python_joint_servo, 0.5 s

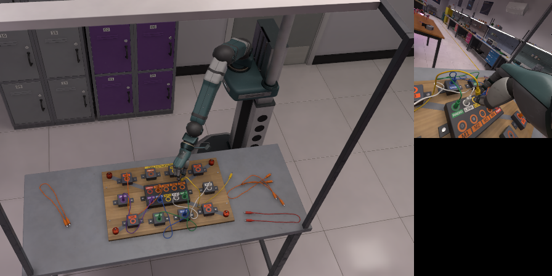R joints -52 53 84 -12 18, 498 591 142, 5 36 -93, 78 57 26, 1, tips 15 35 124, 16 57 125, 7 44 65. Torso joints 744. Base. Camera 829 1697 1846, -23 -60 -77, -96 25 10
arm.servo_j([-0.899, 0.933, 1.469, -0.209, 0.320])
arm.gripper.move(0.001)
arm.move_thumb(0.015, 0.035, 0.124)
arm.move_index(0.016, 0.057, 0.125)
arm.move_middle(0.007, 0.044, 0.065)
torso.move(0.744)
base.move(0.000, 0.000, 0.000)

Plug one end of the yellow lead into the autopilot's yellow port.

arm.servo_j([-0.865, 1.041, 1.289, -0.113, 0.663])
arm.gripper.move(0.000)
arm.move_thumb(0.015, 0.040, 0.123)
arm.move_index(0.017, 0.052, 0.124)
